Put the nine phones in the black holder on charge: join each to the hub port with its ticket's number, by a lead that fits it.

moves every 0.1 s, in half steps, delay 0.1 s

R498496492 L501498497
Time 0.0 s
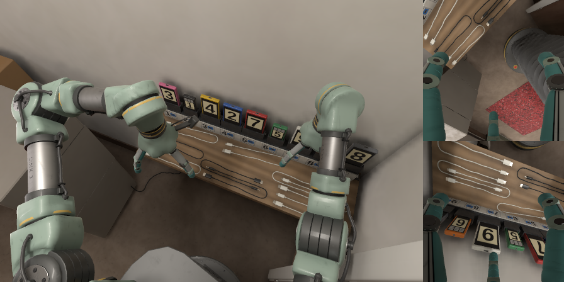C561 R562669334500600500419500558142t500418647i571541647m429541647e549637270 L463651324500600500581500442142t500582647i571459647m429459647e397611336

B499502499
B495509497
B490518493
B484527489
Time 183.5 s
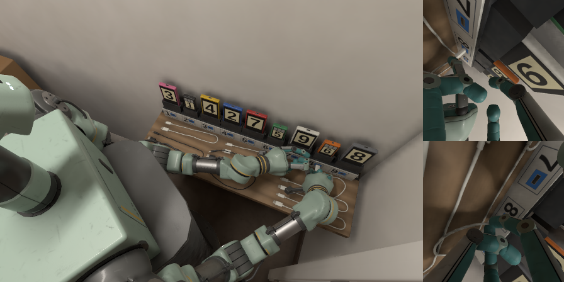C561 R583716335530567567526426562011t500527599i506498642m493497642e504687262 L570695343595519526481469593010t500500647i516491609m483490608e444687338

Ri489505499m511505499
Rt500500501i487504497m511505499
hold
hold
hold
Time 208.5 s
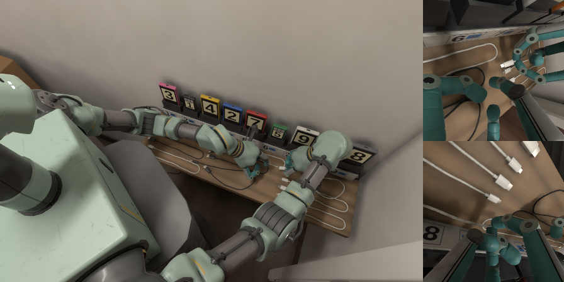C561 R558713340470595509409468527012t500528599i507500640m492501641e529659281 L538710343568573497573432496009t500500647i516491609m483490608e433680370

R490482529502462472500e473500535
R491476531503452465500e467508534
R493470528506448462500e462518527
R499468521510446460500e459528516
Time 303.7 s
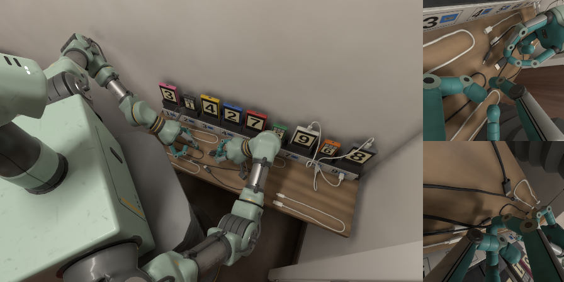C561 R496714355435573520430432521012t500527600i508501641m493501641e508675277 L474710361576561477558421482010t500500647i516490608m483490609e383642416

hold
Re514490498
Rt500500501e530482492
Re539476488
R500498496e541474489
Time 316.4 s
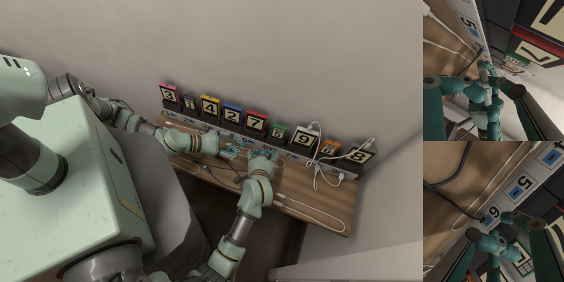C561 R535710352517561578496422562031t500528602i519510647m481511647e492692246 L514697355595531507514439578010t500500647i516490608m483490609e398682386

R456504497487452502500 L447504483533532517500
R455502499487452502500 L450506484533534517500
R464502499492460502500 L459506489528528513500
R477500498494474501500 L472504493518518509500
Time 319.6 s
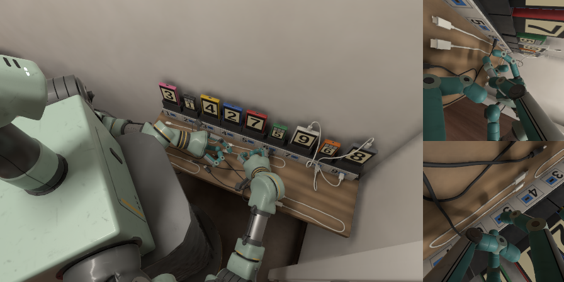C561 R526712352492567574477427564031t500528602i519510647m481511647e504686244 L505699352591541495536427559010t500500647i516490608m483490609e384686373

R471500500496470500500e524484513 L472512507523522511500
R462502500491458500500e536478520 L464518513531530514500
R459502502489454501500 L461522516533532517500
R456502501489452501500 L462524518535534517500
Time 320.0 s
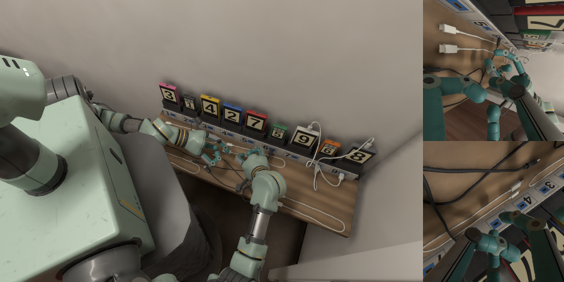C561 R522712352481569570467429562031t500528602i519510647m481511647e509684247 L501701353588547490546423545010t500500647i516490608m483490609e383679384

R456502501489452501500 L462524518535534517500
R455502499489452501500 L464522517535534517500
R454502502489452501500 L463522516533534517500
R454502502487452502500 L463522516533534517500e515448559
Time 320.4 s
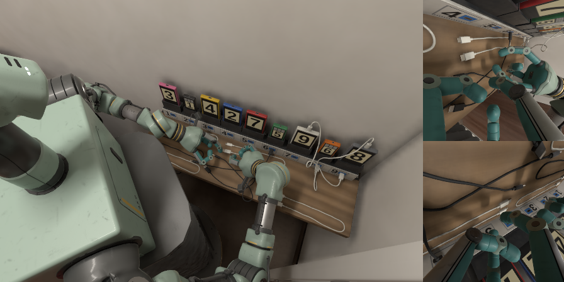C561 R514713352464573558452432555031t500528602i519510647m481511647e515679252 L495706356580557484559422520010t500500647i516490608m483490609e385670397

R454502502487452502500 L463524516533532517500e516452552
R458502500489454501500 L465522515533532517500e516458543
R461502501491458500500 L469520515530530517500e518462538
R469502500493466499500 L474516510524524513500e516472528
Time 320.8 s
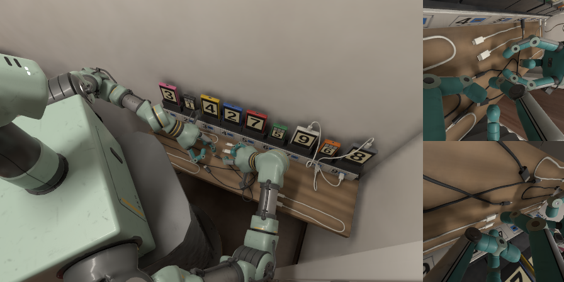C561 R507714352450576541439435545031t500528602i519510647m481511647e518675261 L489710359571568482568427495010t500500647i516490608m483490609e387663405

R475500499493476499500 L481512507518516509500
R488498497496486500500 L487506502512510506500
hold
hold
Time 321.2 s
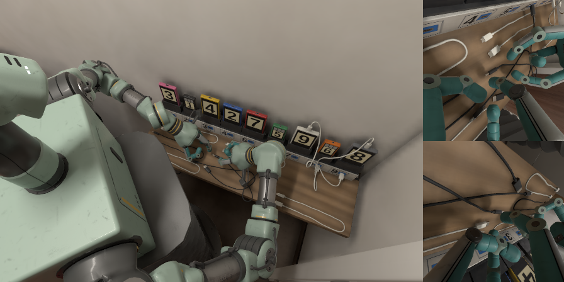C561 R503715352445578532433437539031t500528602i519510647m481511647e519673265 L486713360566573482570432481010t500500647i516490608m483490609e388660407

L499496498500500500500
R499498498
hold
R496500500 L501500497
R492506502 L503506496
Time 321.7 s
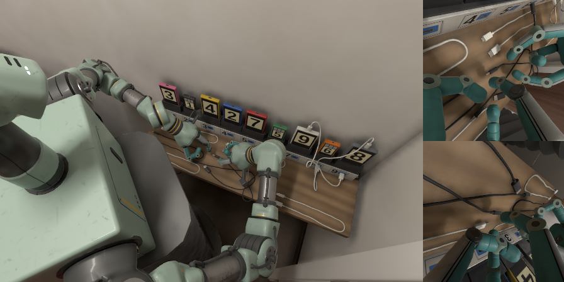C561 R503715352445577531433437538031t500528602i519510647m481511647e519672265 L486713360566573482571432481010t500500647i516490608m483490609e388660407

R488512503500498500500 L509514496500498500500
R485522505 L514522493500496500500
R486524507500496500500 L517526494500494500500
R487526504 L514528493
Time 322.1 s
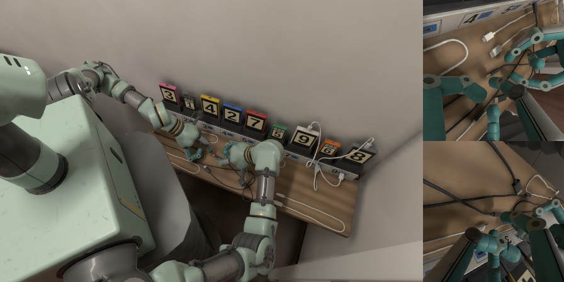C561 R501717353445577531433437538031t500528602i519510647m481511647e517674267 L488715360566573483571432482010t500500647i516490608m483490609e389663405

R492520502 L507524497
R495514498 L501518497
R499506498 L496512500
R499502498 L494510501
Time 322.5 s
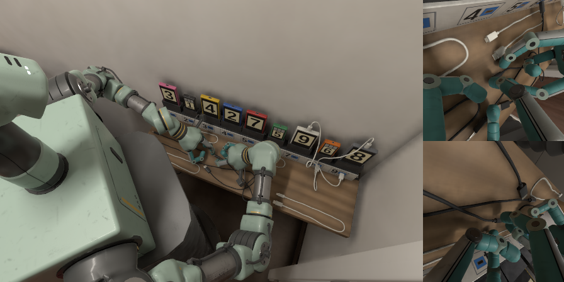C561 R500721354444577530432437537031t500528602i519510647m481511647e515674268 L489719360566573484571432483010t500500647i516490608m483490609e390665404

L494508501
hold
L497502499
hold
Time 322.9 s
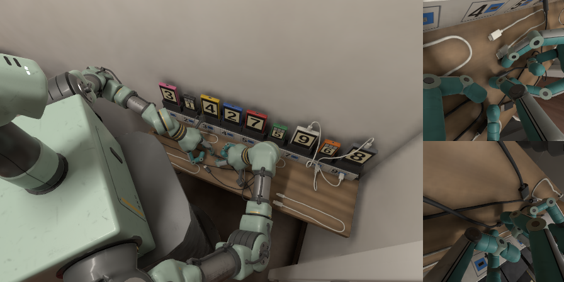C561 R500721354444577530432437537031t500528602i519510647m481511647e515675268 L488721360566573484571432483010t500500647i516490608m483490609e389665404

hold
hold
hold
R501496497
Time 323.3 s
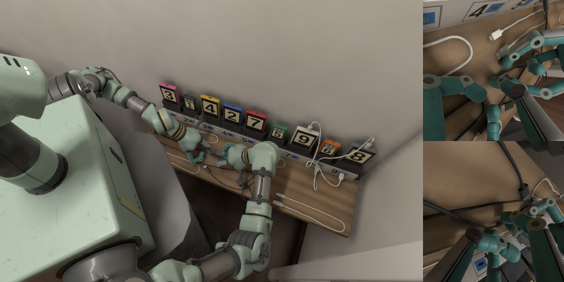C561 R500721354444577530432437537031t500528602i519510647m481511647e515675268 L488721360566573484571432483010t500500647i516490608m483490609e389665404

hold
hold
Ri492496498m508495498
Ri487494494m512493494 Lt500499499
Ri488494494m512493494
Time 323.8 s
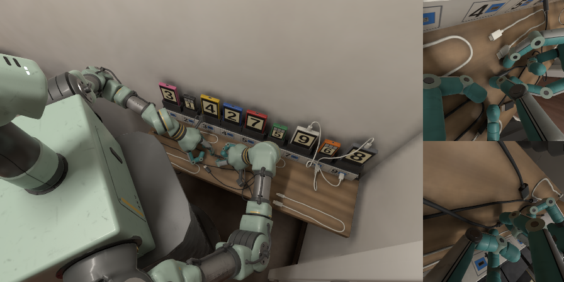C561 R500721354444577530432437537022t500528602i513507645m488507645e515674268 L488721360566573484571432483010t500501647i516490608m483490609e389665404

Ri488494493m512493493
Ri489494492m511494492
Ri489495493m511494492 Lt500499500
Rt500500497i488497492m512496492
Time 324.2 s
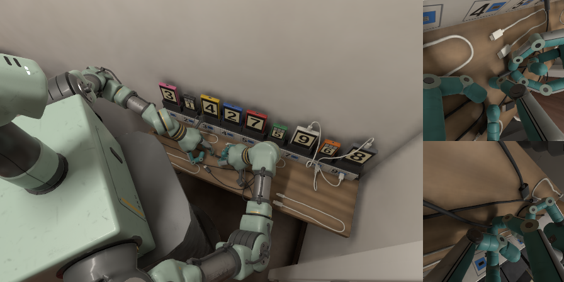C561 R500721354444577530432437537013t500528602i507501640m492501641e515674268 L488721360566573484571432483010t500500646i516490608m483490609e389665404

Ri488498493m512498493
R498498496i489499494
Rm511498494 Lt500501500
hold
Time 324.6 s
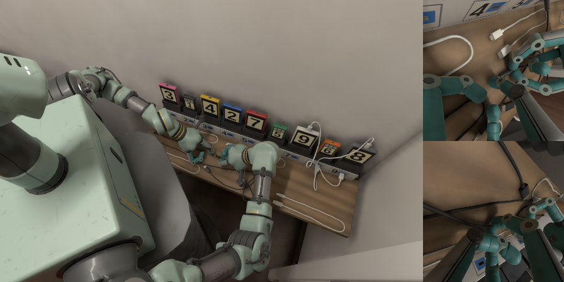C561 R500721354444577530432437537013t500528599i507500640m492501640e515674268 L488721360566573484571432483010t500500646i516490608m483490609e389665404

Rt500500501m511499494
hold
hold
L496494497
L493490499
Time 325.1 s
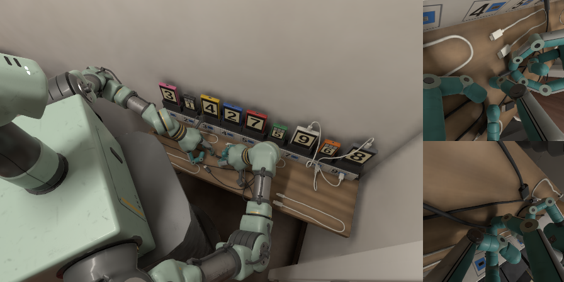C561 R500721354444577530432437537012t500528600i507500640m492501640e515675268 L488721360566573484571432483010t500500646i516490608m483490609e389665404

R499496498 L487480500
R499494498 L479472503
R499488498 L469458504
R498482496 L461448506
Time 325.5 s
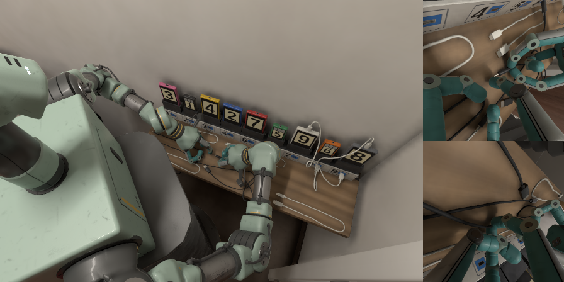C561 R500721354444577530432437537013t500528600i507500640m492501641e515674268 L485717361566573484571432483010t500500646i516490608m483490609e387662405

R498476496 L461448508
R498470496 L470456506
R499468498 L481472502
R501470497
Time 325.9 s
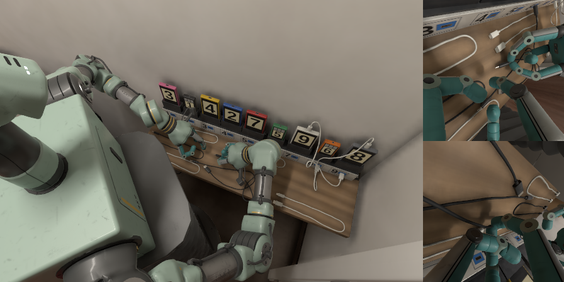C561 R500717354445577530432437537013t500528600i507500640m492501640e517673267 L480710362566573484571432483010t500500646i516490608m483490609e383655409

R501476497 L495492498
R499482498
R498488496
hold
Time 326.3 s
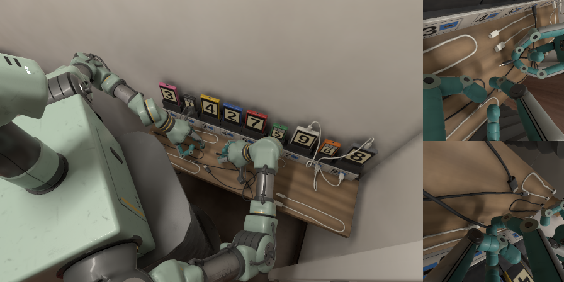C561 R500714354445578530432437537013t500528600i507500640m492501640e518672267 L479710362566573484571432483010t500500646i516490608m483490609e383655409

hold
R499496498
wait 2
R497484493
R495470485501500497500
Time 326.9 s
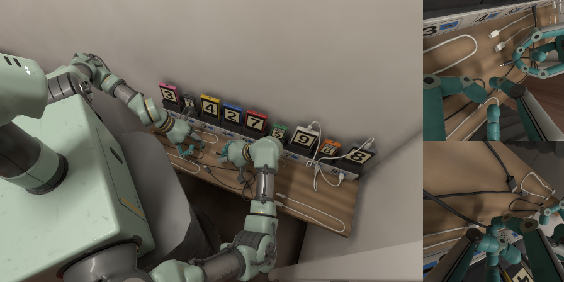C561 R500713354444577530432437537013t500528600i507500640m492501640e518672267 L479710362566573484571432483010t500500646i516490608m483490609e383655409

R499448476502496495500e521488483
R508436471502492490500
R528434475504484485500
R549440481506476475500 L503498496
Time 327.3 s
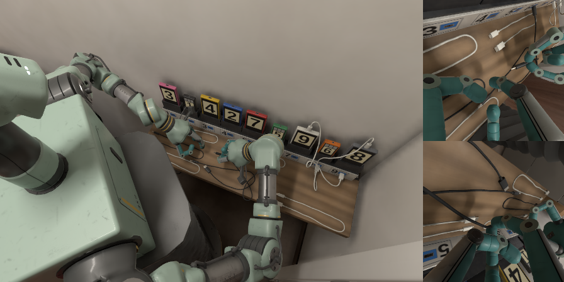C561 R502705350447580529428440534013t500528600i507500640m492501640e523669264 L479710362566573484571432483010t500500646i516490608m483490609e383655409

R565450487506470471500 L510496493503498496500
R573456491508466465500 L523494489508496494500
R579460493508466465500 L545490478518492487500
R581462492508466465500 L566484471527488482500e541602429
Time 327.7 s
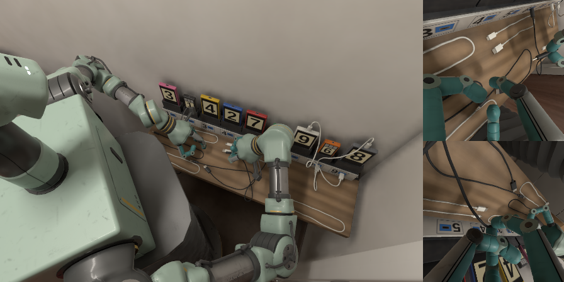C561 R513698349457587524414453518013t500528600i507500640m492501640e530660266 L483709361569572488569430481010t500500646i516490608m483490609e384659407

R581462492509466463500 L586480461533486477500e558622403
R581462492509464463500 L595478458537482475500
R581462494509464463500 L602478458539482475500
R580464495507466463500e516470510 L602478458538480473500
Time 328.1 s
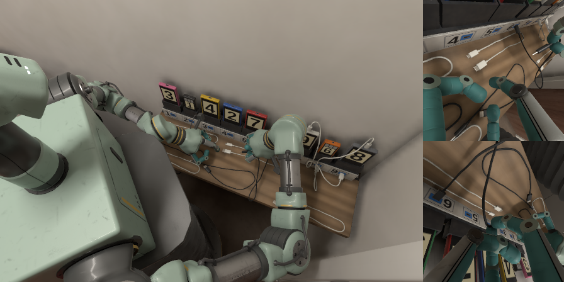C561 R527692348471593521404471498012t500528600i507500640m492501640e534653267 L498707356578563507562426473010t500500646i516490608m483490609e394679390

R577464494508468465500 L603478455540482472500
R571466495507470468500 L601478456540482472500
R557472495507476472500 L599478457539482475500
R542478495504482480500 L592478460535484476500
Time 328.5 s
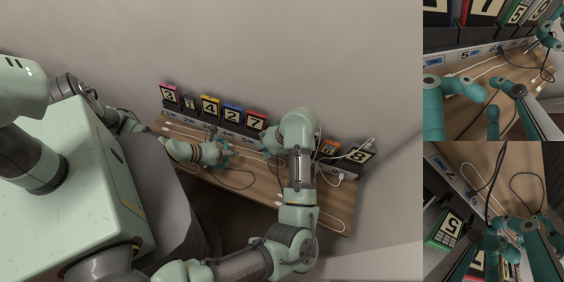C561 R539688347485597521403489480013t500528600i507500640m492501640e537649268 L515703350584547528554425463010t500500646i516490608m483490609e409691372

R522486496503490488500 L573482467528488480500
L552486475520492486500
R502496499501498497500 L529492486512496492500
hold
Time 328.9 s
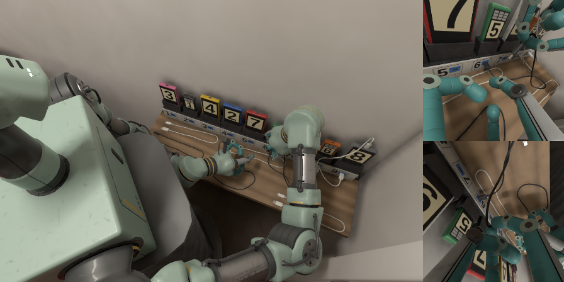C561 R543686347489597522403495476013t500528600i507500640m492501640e537649267 L525701346586535538550425456010t500500646i516490608m483490609e418694363

hold
L499496498
hold
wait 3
R495498498 L497498499
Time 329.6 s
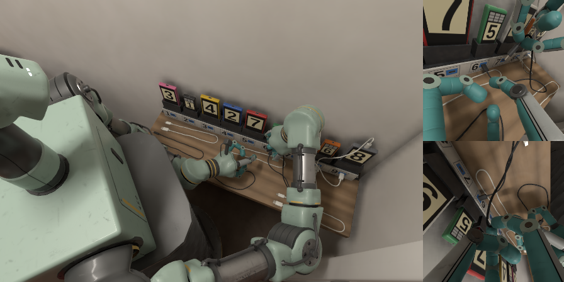C561 R543686347489597522403495476013t500528600i507500640m492501640e537649268 L526700345586534538550426455010t500500646i516490608m483490609e419694362

hold
hold
hold
hold
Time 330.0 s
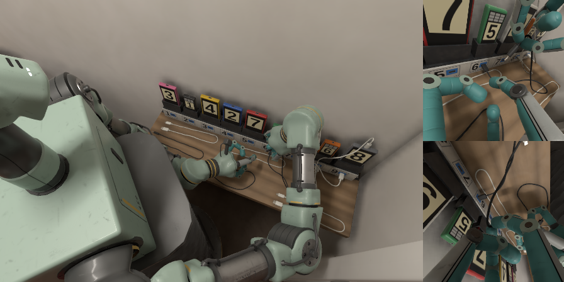C561 R542686347489597522403495476012t500528600i507500640m492501640e537649267 L526701345586534538550426455010t500500646i516490608m483490609e419694362

R497496504 B499499499
R498496510500498500500 B498498498
R496496520 B497495496
R495496527 B495493494
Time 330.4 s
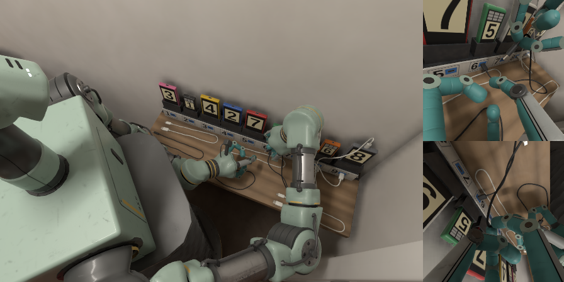C561 R542686347489597522403494475013t500528600i507500640m492501640e536648267 L526701344586534538549426455010t500500646i516490608m483490609e419694361

R495496536500496500500 B493491493
R494496543 L498496496 B492490492
R493496550502494499500 B492489491
R494496556 B491489490
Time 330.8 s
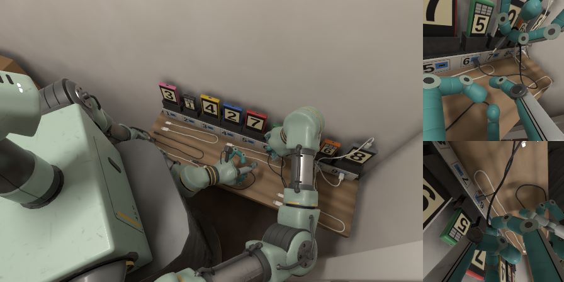C561 R542686346489597522403494476013t500528600i507500640m492501640e533647267 L526700336587534536548426454010t500500646i516490608m483490609e420694356

R493498559502494499500 B491488489
R493496559500494500500 B491488489
R493496554 B492489490
R495496549500496500500 B492490492
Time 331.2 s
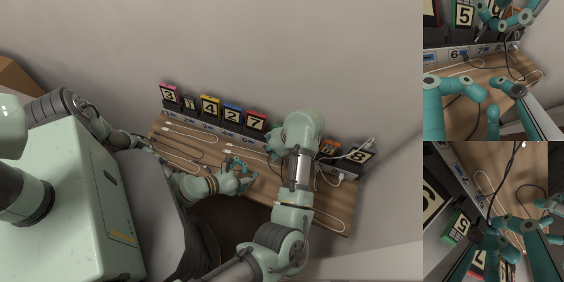C561 R542686346489597522403494476013t500528600i507500640m492501640e528644267 L526700327588534533547426452010t500500646i516490608m483490609e421694350

R492498544 B493492493
R494498534501496497500 B495493495
R494496525 B497495496
R497498517
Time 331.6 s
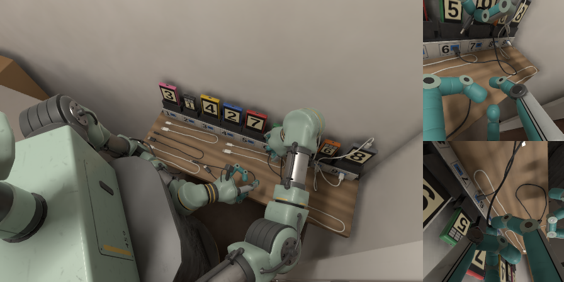C561 R542686346489597522403495475013t500528600i507500640m492501640e524641268 L526700322589534532546426452010t500500646i516490608m483490609e421694347

R499498507
R497498504500500500500
hold
hold
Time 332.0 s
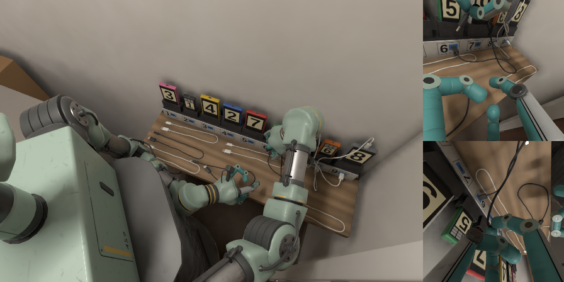C561 R542687348489597522403495475012t500528600i507500640m492501640e524641269 L527701322589534531546426452010t500500646i516490608m483490609e421694347

hold
hold
hold
hold
hold
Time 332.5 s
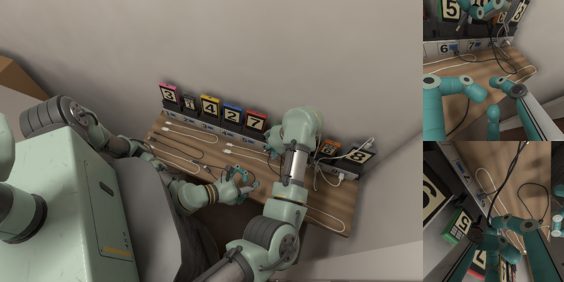C561 R542686347489597522403495475013t500528600i507500640m492501640e524641269 L526701322589534531546426452010t500500646i516490608m483490609e421694347

R507490492501496497500 L508492498
R522482485503492492500 L521486499502500499500
R544466472504486485500 L547476500
R565454460505480478500 L568470503504498498500
R585442450507474472500 L589460504503498496500
